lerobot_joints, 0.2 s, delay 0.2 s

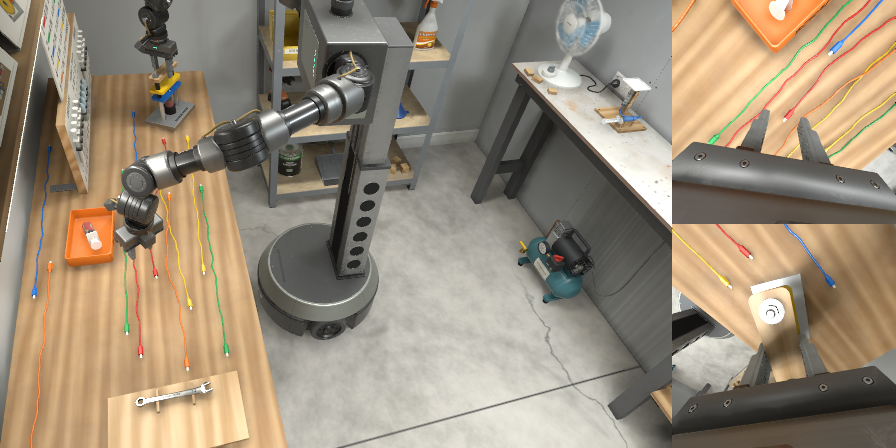R joints 107 32 -125 85 -65 18 80, 584 -317 1035, -2 2 -100, 88 -47 -3, 39. L joints 94 38 -126 56 -51 27 -117, 655 443 969, 13 -18 -97, -80 -60 0, 40. Torso joints 839. Base. Camera 466 1372 2050, -24 -64 -73, -97 23 12
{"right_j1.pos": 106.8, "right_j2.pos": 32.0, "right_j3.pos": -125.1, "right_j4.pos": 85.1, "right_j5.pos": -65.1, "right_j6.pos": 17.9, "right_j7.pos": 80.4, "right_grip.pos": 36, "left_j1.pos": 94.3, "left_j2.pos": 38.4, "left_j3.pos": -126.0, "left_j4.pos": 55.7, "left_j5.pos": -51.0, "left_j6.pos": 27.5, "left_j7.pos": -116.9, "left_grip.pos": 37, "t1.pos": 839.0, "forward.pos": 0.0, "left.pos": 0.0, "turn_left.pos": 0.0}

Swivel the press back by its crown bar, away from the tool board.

{"right_j1.pos": 109.0, "right_j2.pos": 35.8, "right_j3.pos": -124.0, "right_j4.pos": 87.6, "right_j5.pos": -67.8, "right_j6.pos": 15.6, "right_j7.pos": 63.2, "right_grip.pos": 25, "left_j1.pos": 94.4, "left_j2.pos": 39.3, "left_j3.pos": -125.7, "left_j4.pos": 56.9, "left_j5.pos": -50.7, "left_j6.pos": 26.7, "left_j7.pos": -116.8, "left_grip.pos": 37, "t1.pos": 840.8, "forward.pos": -0.1, "left.pos": 0.0, "turn_left.pos": 0.0}
